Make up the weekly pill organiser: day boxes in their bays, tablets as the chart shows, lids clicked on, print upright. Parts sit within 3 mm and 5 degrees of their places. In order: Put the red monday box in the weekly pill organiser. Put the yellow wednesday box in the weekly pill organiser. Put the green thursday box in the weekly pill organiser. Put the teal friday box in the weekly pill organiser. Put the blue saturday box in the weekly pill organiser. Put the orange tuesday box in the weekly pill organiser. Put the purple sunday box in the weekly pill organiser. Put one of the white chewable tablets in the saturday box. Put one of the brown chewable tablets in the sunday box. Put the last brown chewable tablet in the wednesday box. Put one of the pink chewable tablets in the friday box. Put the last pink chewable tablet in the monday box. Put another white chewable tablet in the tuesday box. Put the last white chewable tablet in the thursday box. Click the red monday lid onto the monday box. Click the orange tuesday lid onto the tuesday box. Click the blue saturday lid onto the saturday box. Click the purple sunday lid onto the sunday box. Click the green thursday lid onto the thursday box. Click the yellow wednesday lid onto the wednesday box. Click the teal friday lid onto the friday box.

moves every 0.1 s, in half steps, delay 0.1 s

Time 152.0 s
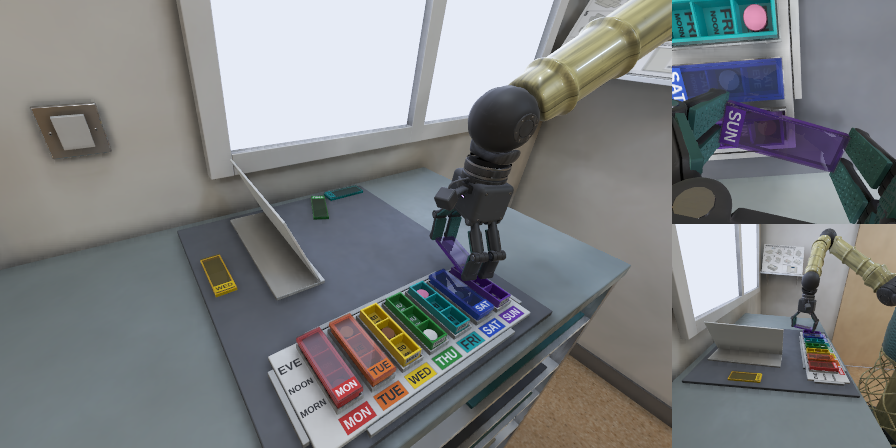C532 R562581358500600501467499594101e663464387

R525518468498468499500e506512506
R511514485499484497500e498508506
R502506494
R499500497500500500500
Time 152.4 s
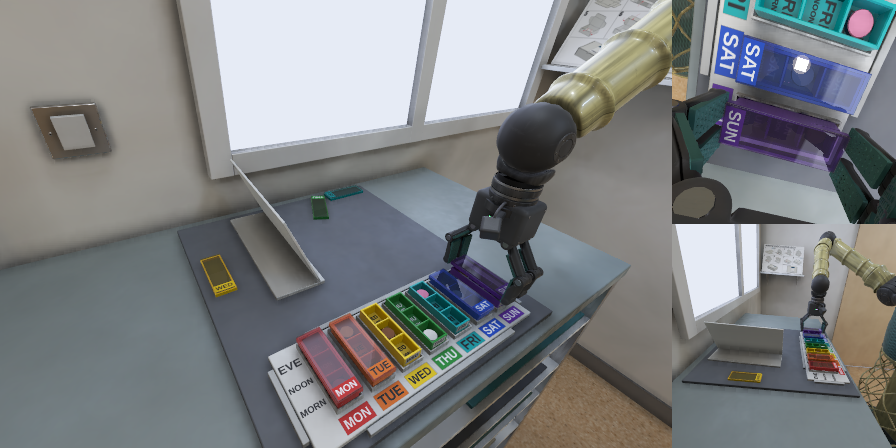C532 R567584352500600500447500585101e663465388

hold
R500500500
hold
R499504502
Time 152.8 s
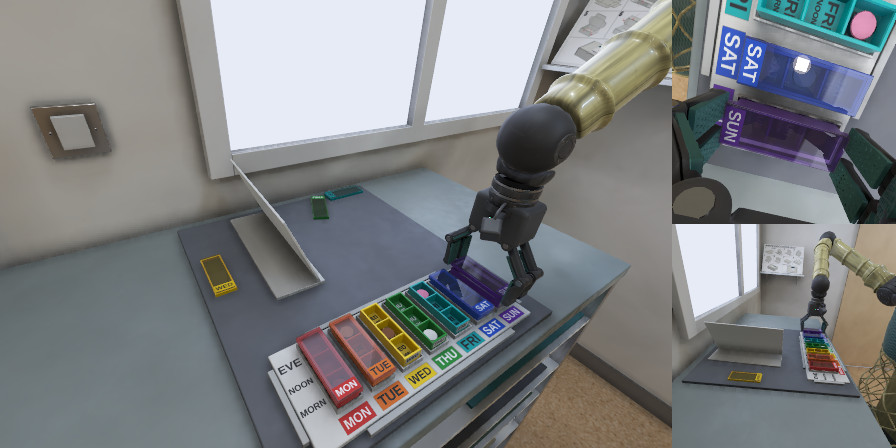C532 R567584352500600500448500585101e664465388

R500506500
R500510500
R500510500
R500510500
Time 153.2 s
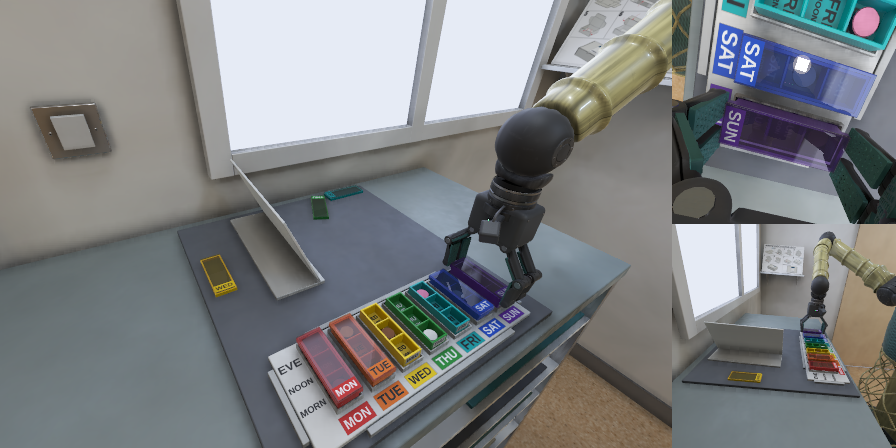C532 R567585352500600500447500585101e663466389

R500512500500500500500
R500514500
R500518500
R500522500
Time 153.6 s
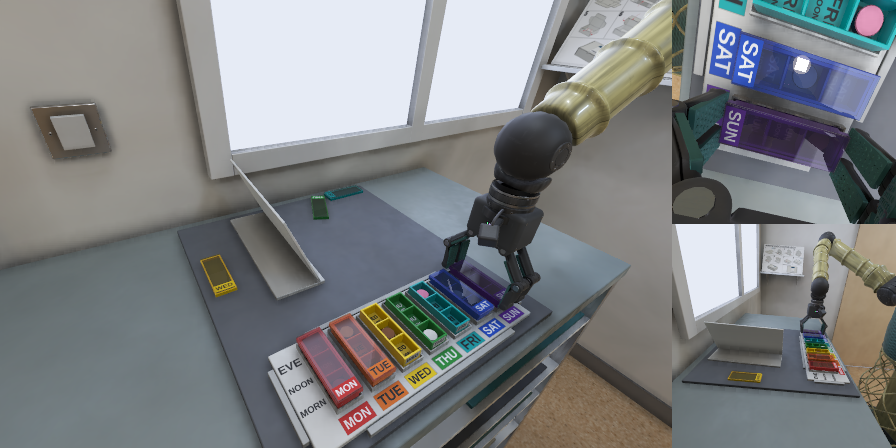C532 R567586352500600500447500585101e662466389

hold
R500498500
hold
hold
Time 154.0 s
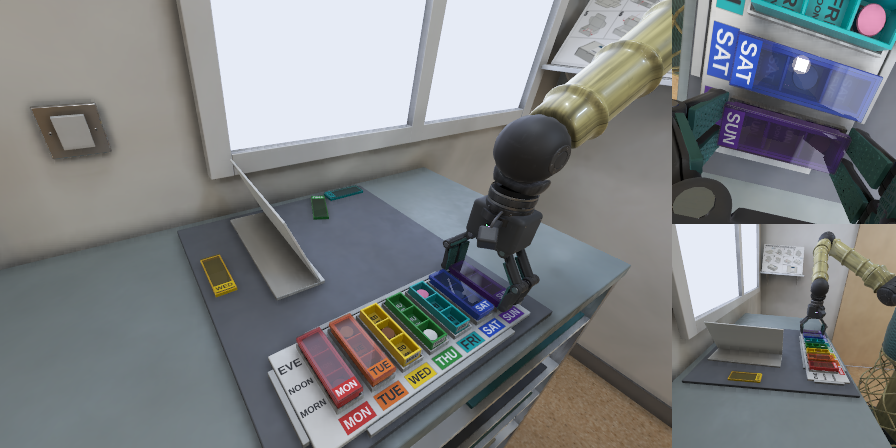C532 R567587352500600500447500585101e662466389

hold
hold
hold
R501498498500500500511
hold
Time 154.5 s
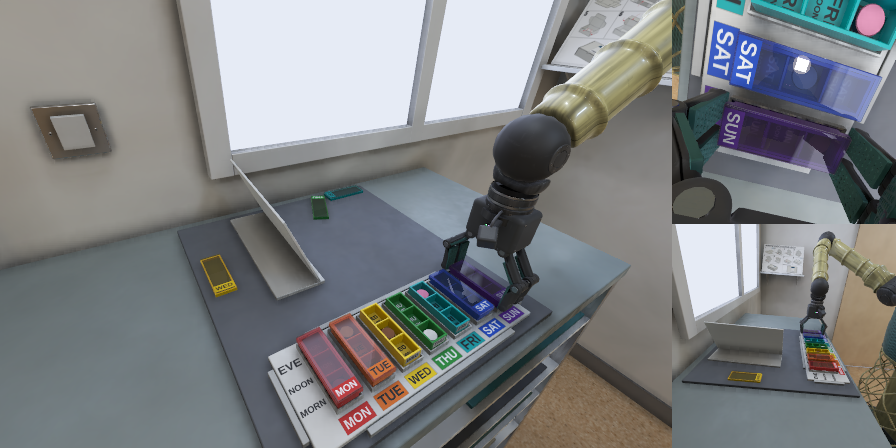C532 R567587352500600500447500585101e662466389

hold
R500500500
hold
hold
R497480501500500500496
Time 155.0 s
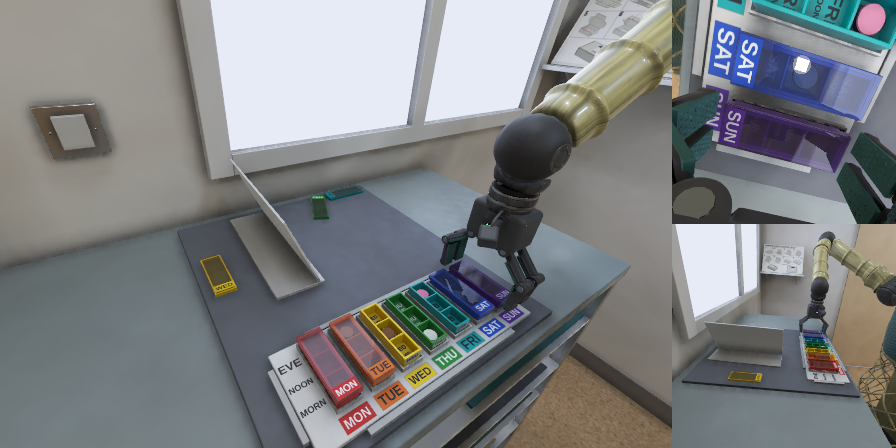C532 R567587352500600500447500585112e662466389

R489464507500502500500
R463468532500506500500e489490496
R435484559500510500500e461498505
R420494574500512500500e446500506
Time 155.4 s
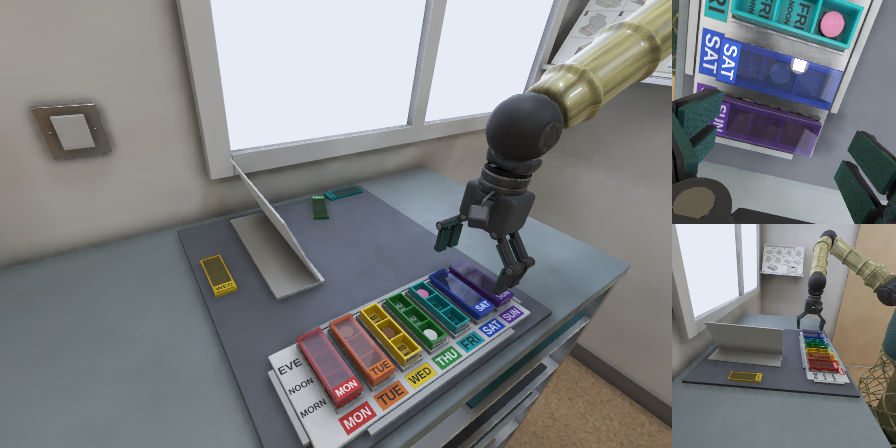C532 R559581359500600500451500587108e659464388

R420498576500514500500e441502507
R421498572500514500500e439504506
R421498572502514501500e437506506
R419500573502514501500e438508504
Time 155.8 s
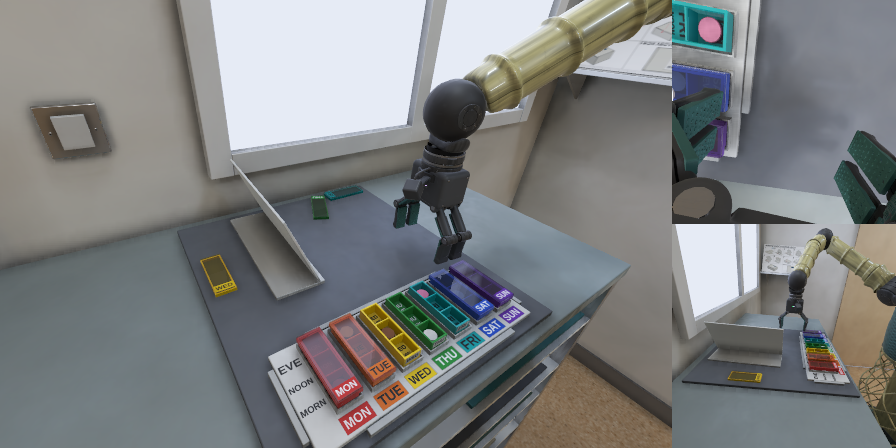C532 R542580376501600500461501592108e646465390

R420502574501514503500e436512503
R420502576501514503500e436514503
R420502574501514503500e432518504
R420504574502512501500e432522504
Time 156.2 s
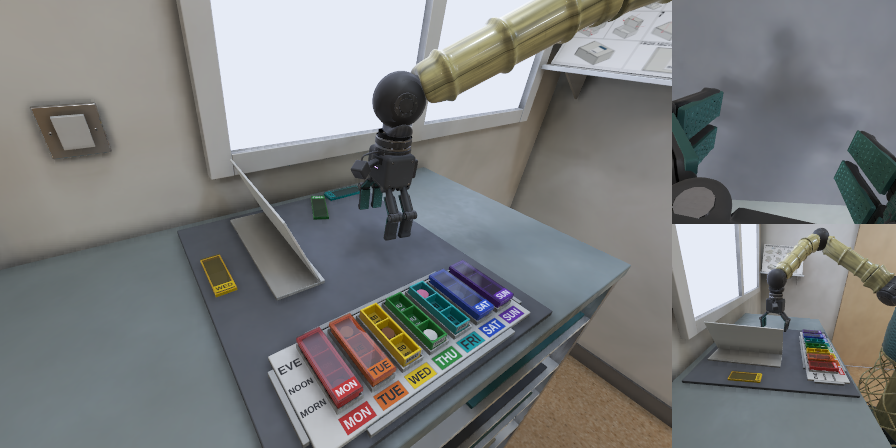C532 R525581392500600499471501596108e631468390

R420504574502512501500e430524501
R420506574501514503500e427528498
R420508574501514503500e427532498
R421512572502514501500e425538498
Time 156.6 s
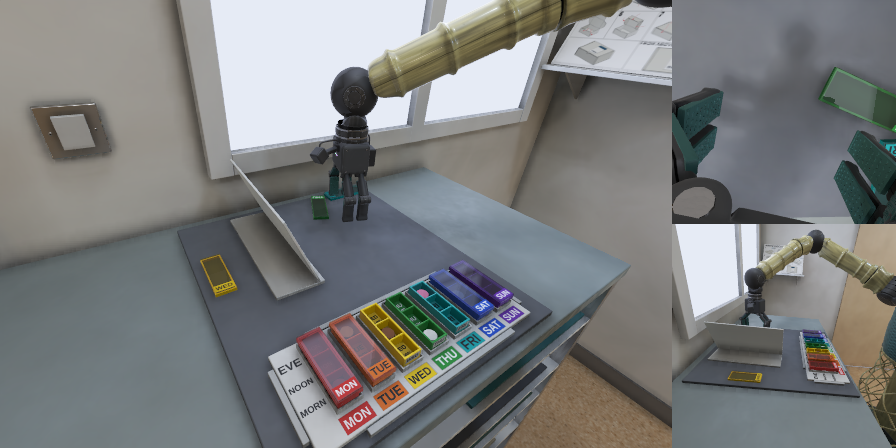C532 R508582409500600499480501598108e615474391

R426516569502512501500e426542496
R442520553504510501500e441536494
R461518536503508503500
R482510517
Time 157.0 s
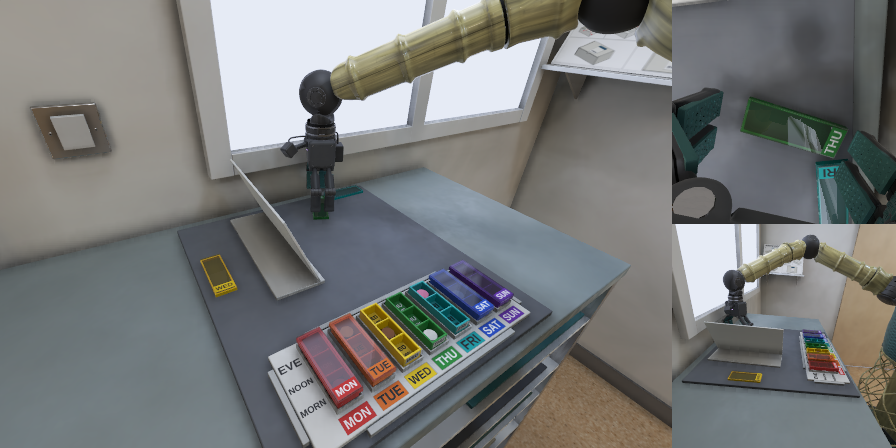C532 R495586421500600499488501599108e602483390

R494504505502500501500
hold
hold
R502510501
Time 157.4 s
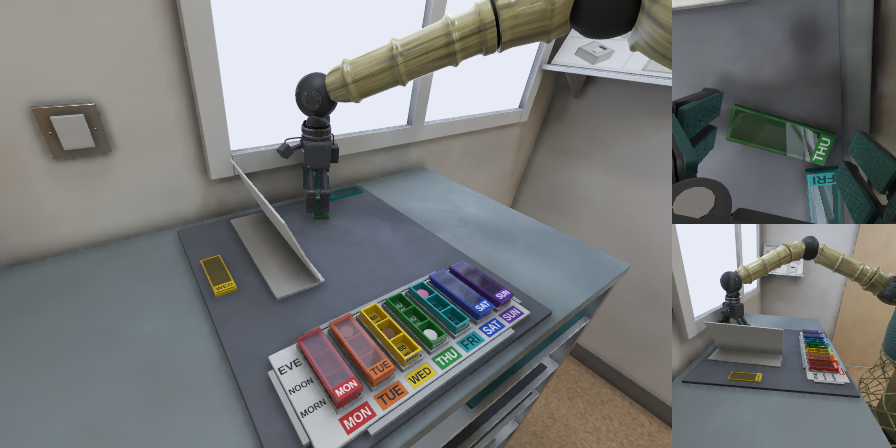C532 R495586421500600500488500599108e601483390

R502522501500502500500
R501526498
R499520497
R501510498
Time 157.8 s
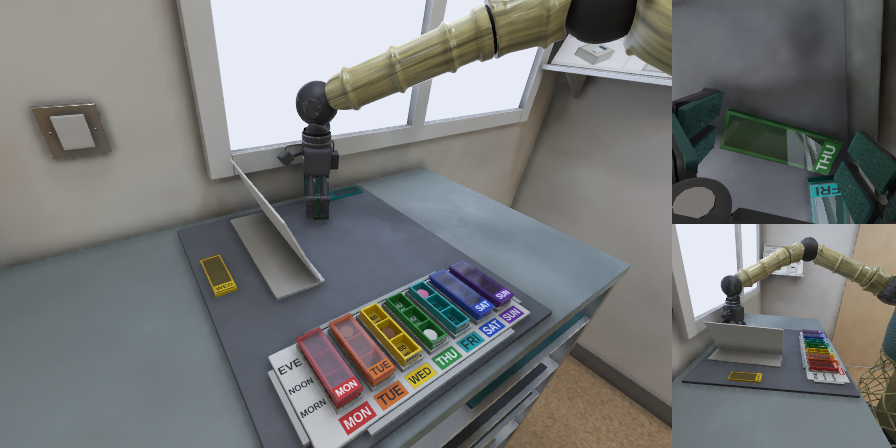C532 R495591421500600500489500599108e600485390

hold
hold
hold
R498500499500500500485
hold
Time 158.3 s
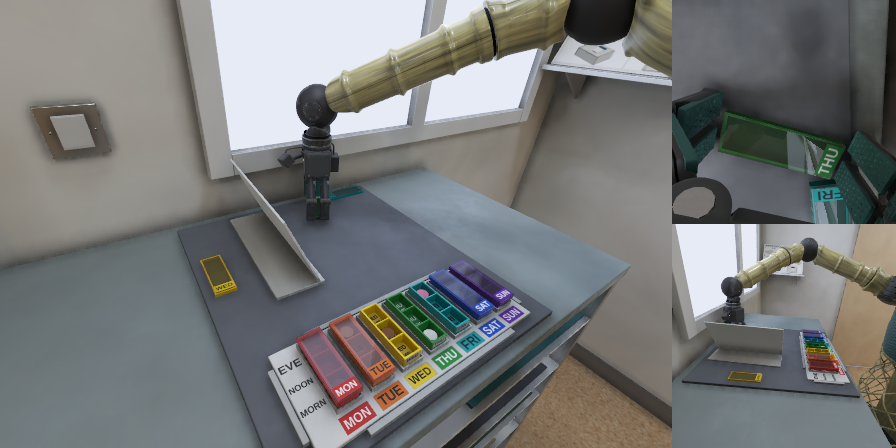C532 R495592421500600500489500599108e600485390

hold
hold
hold
hold
R505480491500506500500
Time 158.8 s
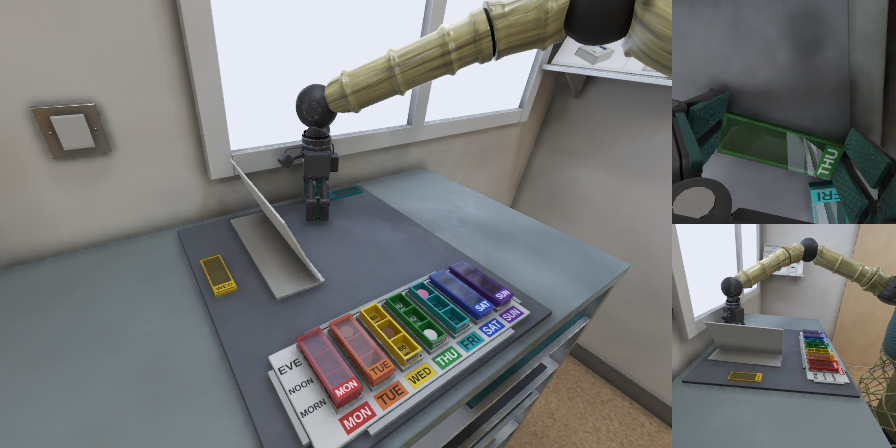C532 R495592421500600500489500599101e600485390

R510464480500516500500
R521458454500540500500e526452489
R533466429500562500500e530438484
R541476416500570500500e528428477
